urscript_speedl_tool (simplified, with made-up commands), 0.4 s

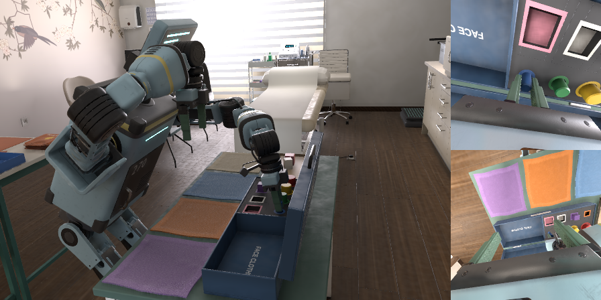R -104 287 1049, 0 100 0, 29 0 96, 110. L 133 562 1096, 17 98 -5, 29 0 96, 20. Base. Camera 654, -2 32 95, 100 7 0

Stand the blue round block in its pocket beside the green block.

right: speedl(in_tool([0.000, 0.000, 0.000, 0.00, 0.00, 0.00]), a=5)
right: rq_move(0)
left: speedl(in_tool([0.004, 0.000, 0.021, 0.00, 0.00, 0.00]), a=5)
left: rq_move(222)
set_base([0.000, 0.000, 0.000])
